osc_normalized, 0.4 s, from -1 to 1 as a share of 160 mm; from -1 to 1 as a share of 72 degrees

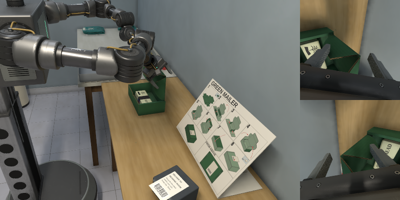R 666 -79 1003, 59 19 -79, -74 -25 -62, 93. L 653 138 1002, 60 -13 -79, 77 -18 62, 93. Base. Camera 297 -1086 1529, 25 82 -52, 96 -26 5

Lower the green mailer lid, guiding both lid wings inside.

[-0.074, -0.002, -0.031, -0.012, 0.002, 0.011, -0.45, -0.056, -0.006, -0.032, 0.007, 0.006, -0.030, -0.48, 0.000, 0.000, 0.000]
